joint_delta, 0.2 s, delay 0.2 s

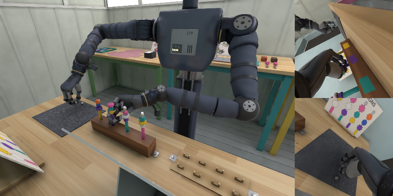R joints 99 96 -120 119 -130 42 -133, 434 -446 37, 0 -1 -100, 99 -11 0, 5, tips 16 35 124, 24 55 125, 6 55 125, -10 40 62, -21 39 56. L joints 40 14 -77 105 -18 -41 -19, 517 -141 65, 96 -11 -26, 12 99 0, 0, tips 14 -43 122, 23 -55 125, 3 -49 123, -10 -43 56, -22 -42 51. Torso joints 710. Base. Camera 885 204 407, -79 -41 -46, -45 89 -3

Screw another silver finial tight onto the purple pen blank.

R520479587554626553373495t500506498i499497499m501497499r500500496l500501497 L496499495511498493498500t504468482i495526486m502510494r500500500l500500500 B500500500
